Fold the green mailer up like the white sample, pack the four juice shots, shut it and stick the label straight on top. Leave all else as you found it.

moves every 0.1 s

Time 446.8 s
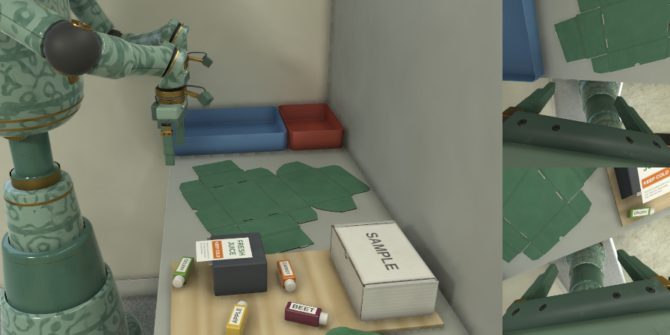C525 R453629538500600501490501400110e421554476 L449629614501600501491501400110e395590659

R500501500 L500501500
R500502500 L500503500
R500505500e501503499 L500506500e506498508
R499510500e501508499 L499510500e509499513
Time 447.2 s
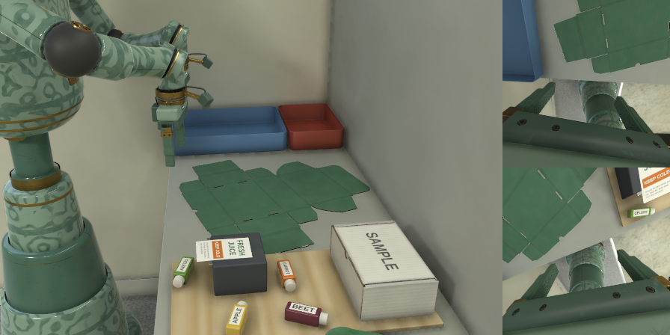C525 R453630538500600501490501400110e421555476 L449630614501600501491501400110e395590660

R499515500e502512498 L500514500e510503514
R500518500e502516498 L500519500e510508512
R500522500e502520498 L500523501e509511512
R500526500e502522499 L499526501e508513510
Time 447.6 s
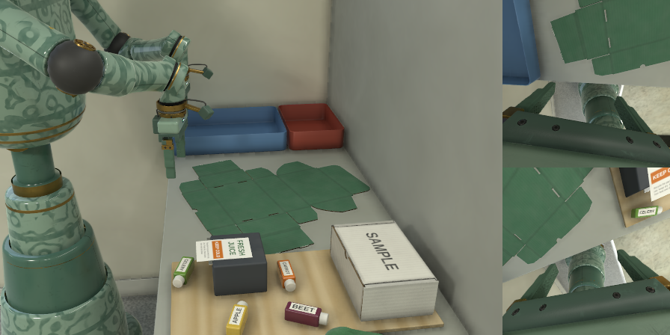C525 R453638538500600501490501400110e421562476 L449638614501600501491501400110e399594664

R500528500e502523500 L500528500e507514509
R499527500e502523499 L500527500e507515507
R500523500e503521498 L500523500e507515507
R500521500e503520498 L500521500e507516506
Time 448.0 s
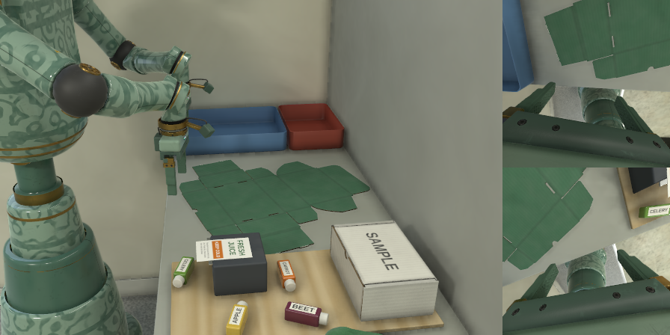C525 R453649538500600501490501400110e422573475 L450649614501600501491501400110e401600667

R500522500e503520498 L499522500e506516506
R500524500e503521498 L499524500e506516505
R500522500e504520498 L500522500e507516505
R500522500e504520498 L500522500e507516505
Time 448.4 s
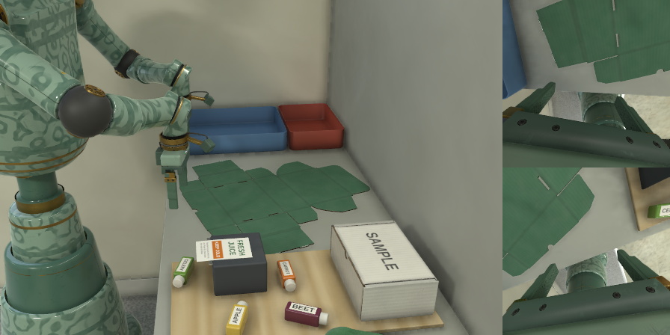C525 R453658538500600501490501400110e423582475 L450658614501600501491501400110e403608669

R500522500e504520498 L499522500e507516505
R499523500e504521498 L500523500e506517505
R499522500e504520497 L500523500500500501500e507517505
R500523500e504520498 L500523500e506517505
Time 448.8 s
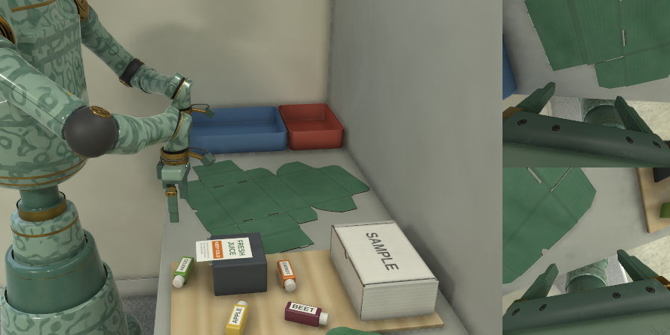C525 R453667538500600501490501400110e424592474 L449667614500600501491501400110e406615671

R500522500500500501500e504520498 L500522500e506516505
R500521500e505520498 L500521500e506516505
R500520500e505519497 L499521500e506516505
R500522500e505520497 L499522501e505517505
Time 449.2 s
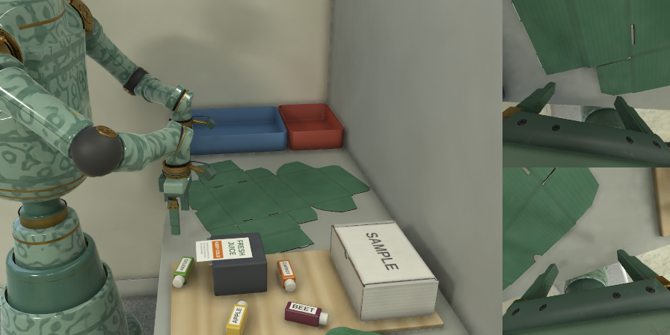C525 R453676538499600501490501400110e426601473 L449676614500600501491501400110e408623672

R500523500e505520497 L500522500e506517505
R499523500e505521497 L500523500e507517505
R500522500e505520497 L500522500e507517505
R500521500e506520497 L500522501e506516505
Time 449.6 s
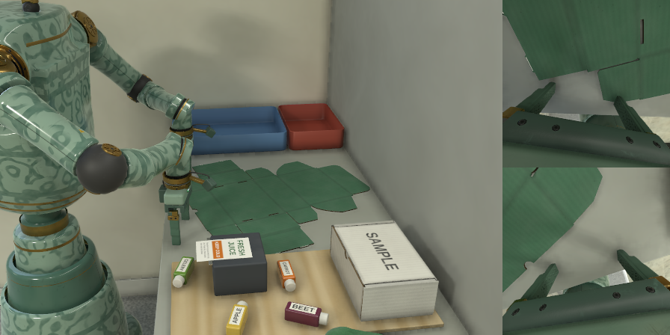C525 R453682538500600501490501400110e428609472 L449682614501600498490498400109e410630675

R500529500e505524498 L500530501e506520502
R500537500e504529498 L500538501e506523501
R504504500500500501500e500497500 L504504500500500500500
hold
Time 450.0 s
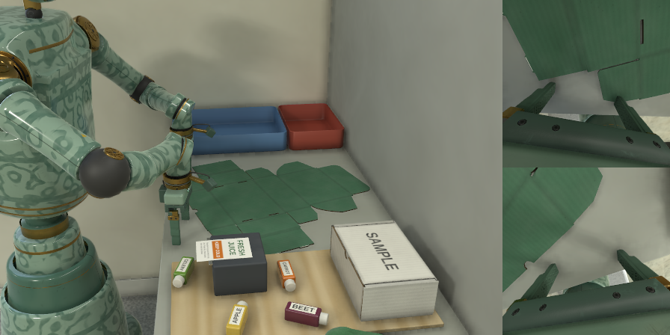C525 R454682538499600501490501400110e429611471 L450681614501600498490498400110e412631676

hold
hold
hold
B500500501
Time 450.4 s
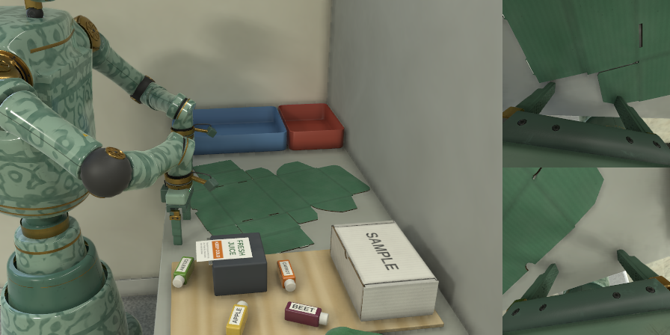C525 R454682538499600501491501400110e429611471 L450681614501600498490498400110e412631676

B500498511
B500496528
B500494545
B500493553
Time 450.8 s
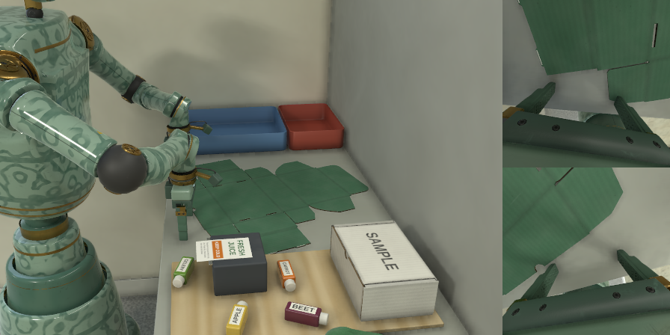C525 R456682545499600501499501400110e436611475 L446681620502600498499498400110e404631678

B500493550
B500495536
B500498517
hold
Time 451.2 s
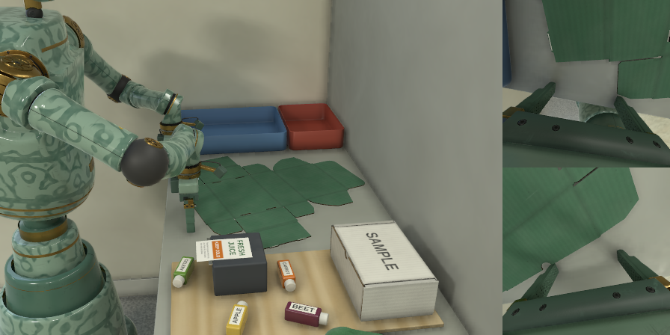C525 R458682552499600501508501400109e445611482 L441682626502600499508499400109e392631680

hold
R500484500 L500485501500500500500 B500500500
R502466499 L502467501
R510451497500500499500 L510452501
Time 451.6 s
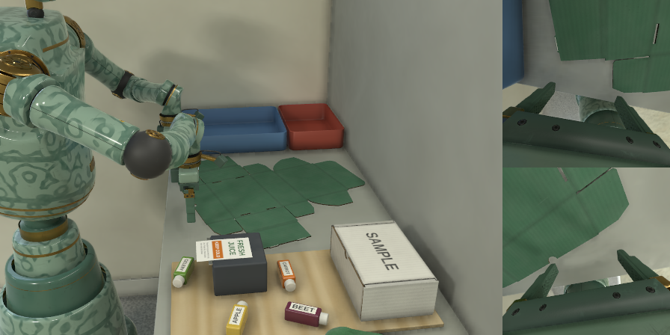C525 R459673552499600501508501400110e447606481 L442672626502600499508499400110e395628682

R518447494500500499500 L518448501500500499500
R531448490500500498500 L531449502500500498500
R540454486500500497500 L541455502501500498500e538473495
R545458485500500497500 L546459502501500498500e537475490
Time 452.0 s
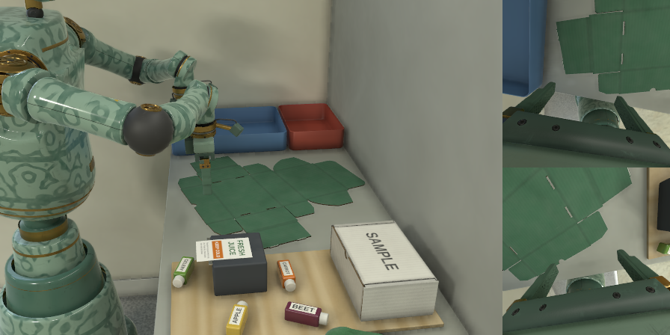C525 R472651547503600501508501400110e449592477 L456651626505600500508499400110e409617683

R546459484500500496500 L547459502501500497500e535474489
R546460485500500496500 L547460503501500497500e533472488
R545461485500500496500 L546461502501500497500e531472486
R539466487500500497500 L540466502500500497500e526475487
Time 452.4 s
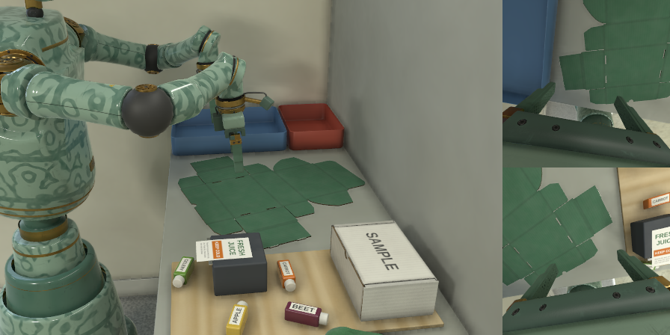C525 R492634540508600501509500400110e450583476 L475634627508600500508500400110e423606676

R530473490500501497500 L531473502500500497500e519480489
R516485494 L517486501
R505495498
hold
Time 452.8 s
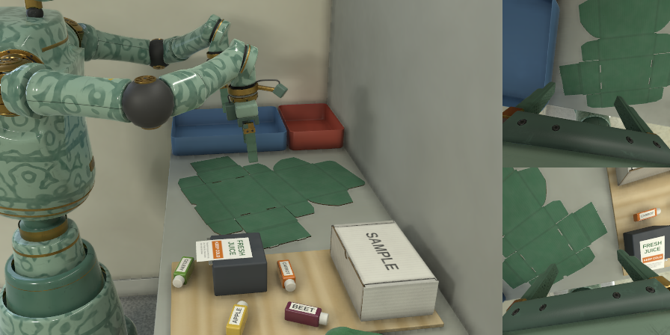C525 R498628538510599501508500400110e451579477 L482628627510599500508500400110e428601673

L499501500
hold
hold
R499502500
L499502500
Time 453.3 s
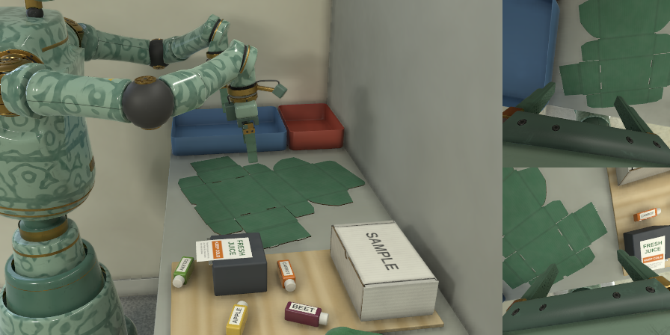C525 R498628538510599501508500400110e451579477 L481628627510599500508500400110e428601673

hold
L500502500
hold
hold
R500504500 L499504500e501490505
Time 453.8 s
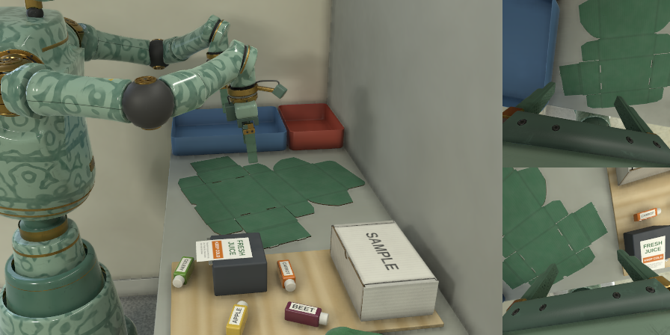C525 R498629538510599501508500400110e451579477 L482629627510599500508499400110e427602673

R500512501e503503500 L499511500e502481513
R500521501500500501500e505508499 L500520501e503480516
R500527500e506513498 L501527501e503487514
R500528499e505515497 L501528501500500501500e504494510
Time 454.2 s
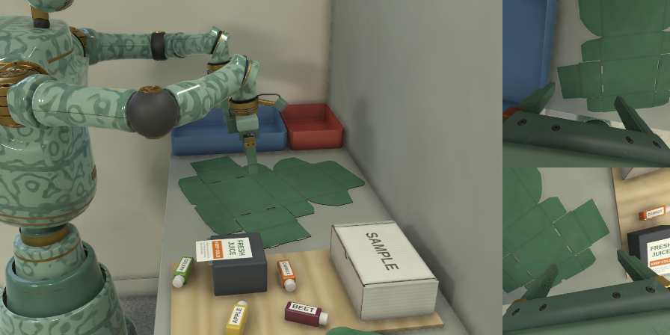C525 R498638538509600501508500400110e452584477 L482638627510599501508500400110e428596679

R500524499e505514497 L499524501e504499508
R499520499e505512497 L498520500500500500500e504501507
R499514500e505508496 L499515500e503500507
R498507500500500499500e503502497 L499507500500500499500e503495505
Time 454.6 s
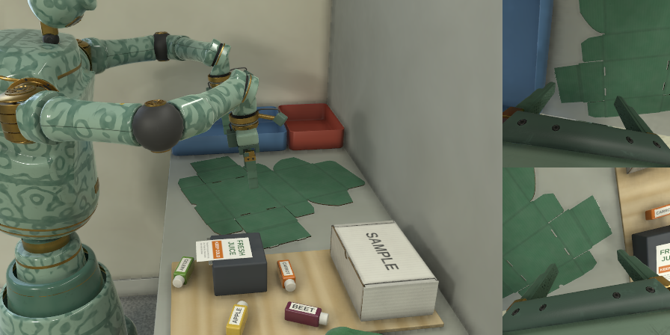C525 R498645538510600501508500400110e454590475 L482646627510599501508500400110e430597681

Le501493502
R499499500
hold
hold
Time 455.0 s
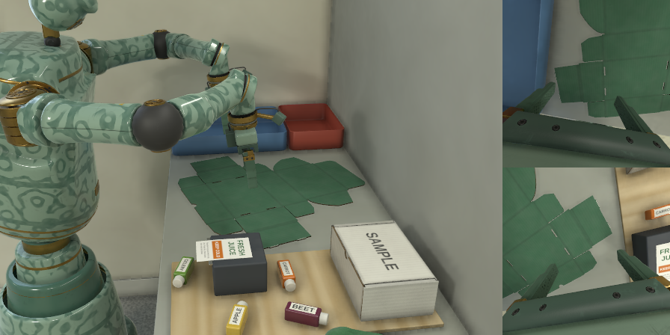C525 R497645538511599501508500400110e455589475 L481645627511599501508500400110e430596682

R514513501501496497460 L505517510500494500460
R529523502502492493460 L509532522500489499460
R542533504503489489460 L513546532500485499460
R549538506503487487460 L515551535500483499460
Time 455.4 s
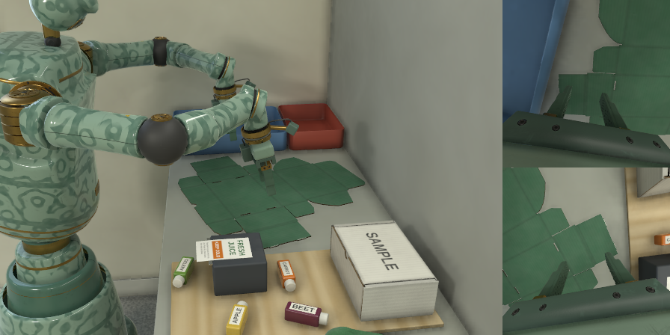C525 R511655539521598506520501402052e456597476 L486659636511599502524500403038e428602684

R552541505504487486460 L514547533501484499460
R551540505504487486463 L511538526501487498470
R544534503503488487500 L506522515500492498500
R535527503503491489500 L502508506500497499500
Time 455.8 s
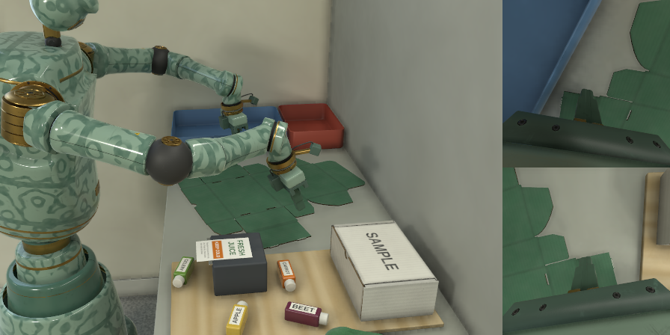C525 R530669540536592514537500407000e457611483 L490672646511599504540500408000e426609685

R520515502502495493500
R507507500
hold
R500501500500500499500
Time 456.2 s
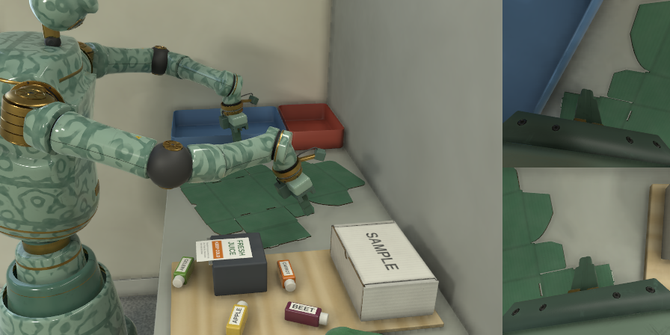C525 R534672540539591517539500408000e457614485 L490672646512599505539500408000e426609685

R500501500
R500503500 L500503499
R499513500 L500513499
R499523500 L499523499
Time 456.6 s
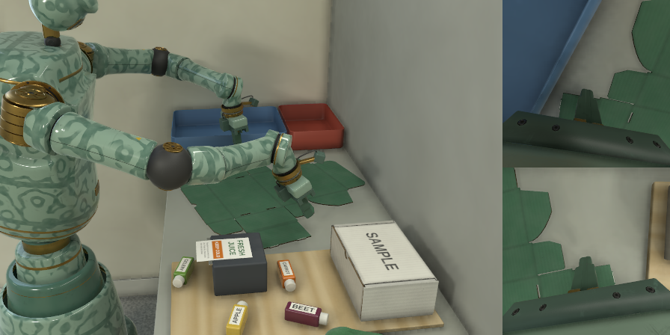C525 R534675540539590516539500408000e456615486 L490675645512599505539500408000e426610684

R499525499 L499525499
R499519499 L499519500500501499500
R499510500501500499500 L498511500
R499504501
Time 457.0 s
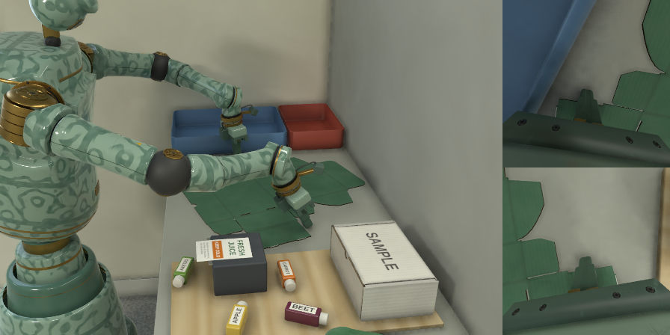C525 R534681540540590517539500408000e456619487 L490681645513599505539500408000e426614683

hold
hold
R497503500 L498502499
R495502499 L496501498
R491502497499501501500e500494492 L494501498
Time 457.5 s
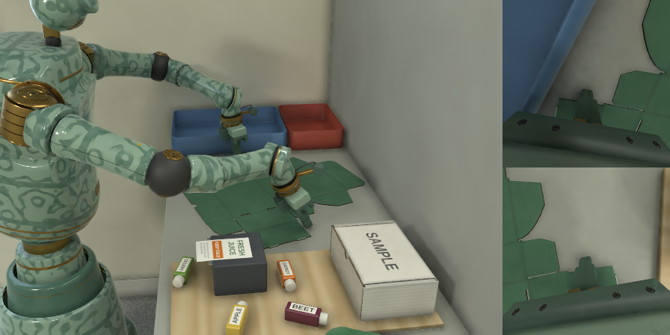C525 R534681540541590517539500408000e455619486 L490681645513599505539500408000e425614684

R487502495499501502500 L493501498500501501500
R483502493499503504500 L494501499500503501500
R480502492498504505500 L496501499500504501500
R475503491497506507500 L496501499500506501500
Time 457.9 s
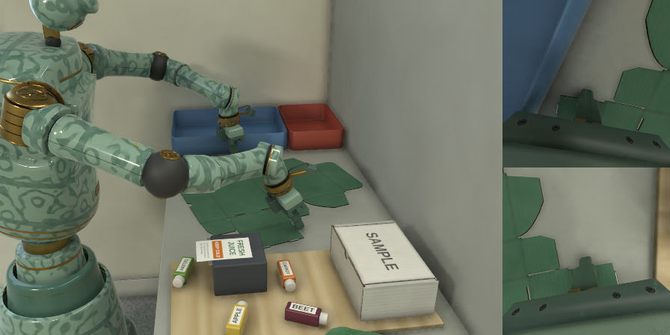C525 R527681538538592514536500407000e454617481 L488681645512599505536500407000e425614685

R470503490497507508500 L496501498500507501500
R467502488497507509500 L495501498499507501500
R464502488497508509500 L495501498499508501500
R463502488497508509500 L495501498500508501500
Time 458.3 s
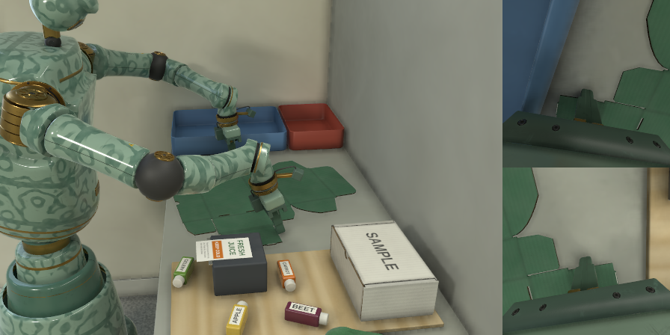C525 R514681534528596507525500403000e452615475 L486681644511599503525500403000e424614685

R463502489498508510500 L495501497500508501500
R465502490498508510500 L495501497500508501500
R467502491498507509500 L495501497499507501500
R472502492499506507500 L496501497499506501500
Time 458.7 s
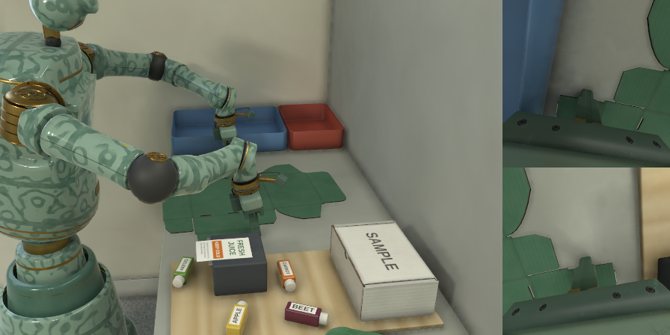C525 R499682530516599502514500401000e450613470 L484681643510600501514500401000e423614686

R477502494499505506500 L496501497500505501500
R484502496499504504500 L497501497500504500500
R489501498500502503500 L499501498500502500500
L500500499500501500500
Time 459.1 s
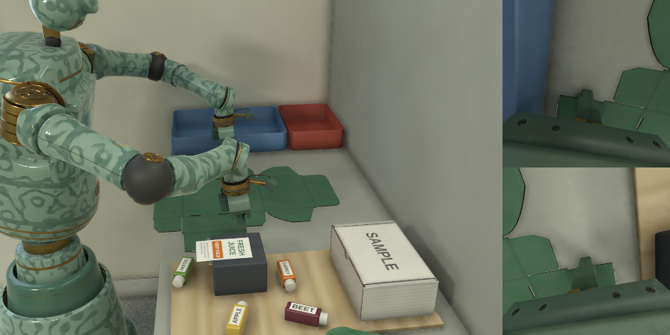C525 R492682528510600501509500400000e449612467 L483681642509600501508500400000e423614686

R500499500 L500498499
R503493500 L502493500
R504487500 L504488501
R503490500 L503490501
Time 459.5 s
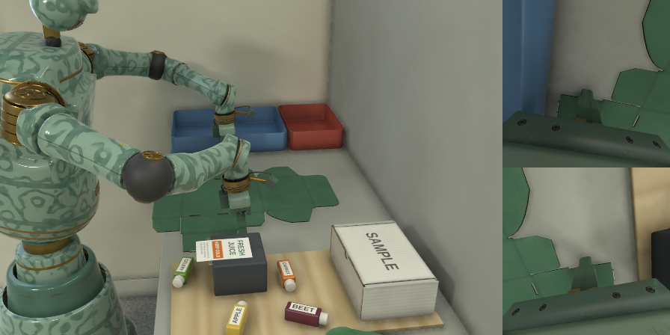C525 R492679528509600501509500400000e449611467 L484678642509600501508500400000e423613686

hold
hold
hold
R486499507498490498540e502494501 L498501488499510499540
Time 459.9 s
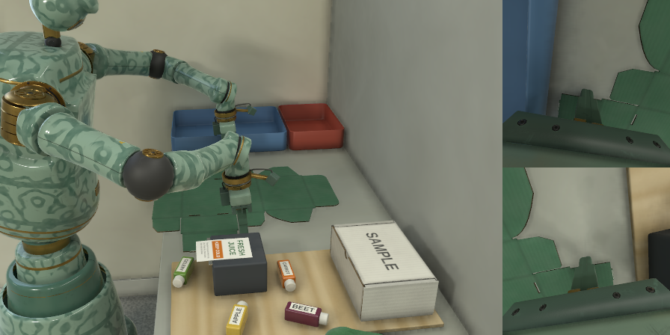C525 R492678528509600501510500400000e449610467 L484677642509600500507500400000e423613686

R472499515496479497540 L497500474499522498500
R460498522494469496540 L496499462498532497500
R454498525493463496540 L496499455497537497500
R450498527492460495540 L495499452497539497500
